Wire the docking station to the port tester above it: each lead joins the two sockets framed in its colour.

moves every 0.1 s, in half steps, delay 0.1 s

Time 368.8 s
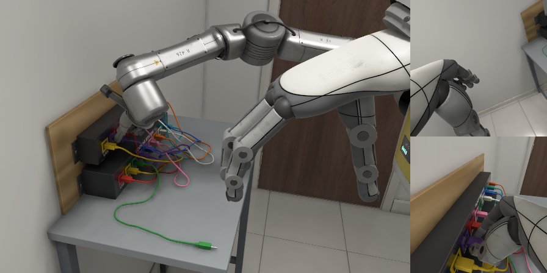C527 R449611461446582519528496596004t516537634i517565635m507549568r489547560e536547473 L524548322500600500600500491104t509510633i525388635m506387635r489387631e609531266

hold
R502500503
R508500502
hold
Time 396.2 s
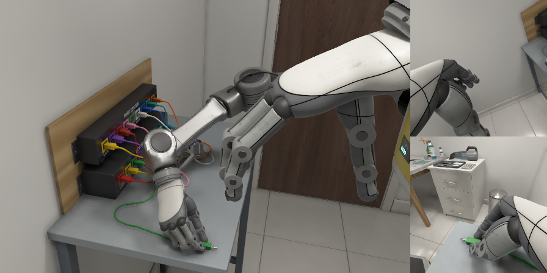C527 R503643400556582488478501402000t517539634i517563635m507547579r489543571e538586489 L524548322500600500600500491104t509510633i525388635m506387635r489387631e609531266

Rt503527488i505474488m500500497r500500497
R501494502t503526489m500500497r500500497
R499486503t502519493i504481492m500500497r500500497
R493474504t501511496i502488496m500500497r500501497
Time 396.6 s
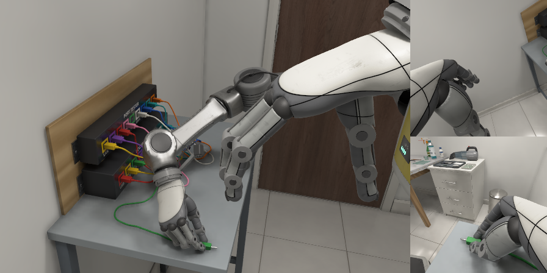C527 R503643400556582488478501402000t517540634i517562635m507547575r489544566e538586489 L524548322500600500600500491104t509510633i525388635m506387635r489387631e609531266

R487466505t501511496m500500497r500501497
R487466505t501512496i500488496m500500497r500501497
R490474503t501512496m500500497r500501497
R495484503
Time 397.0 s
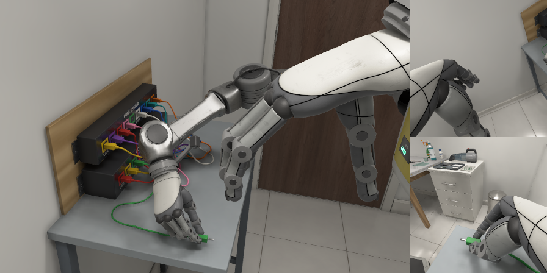C527 R500638401556582488478500402000t517540634i518563635m507548571r489545563e537582489 L524548322500600500600500491104t509510633i525388635m506387635r489387631e609531266

Rt501512496m500501497r500501499
hold
hold
R507498500500500504500
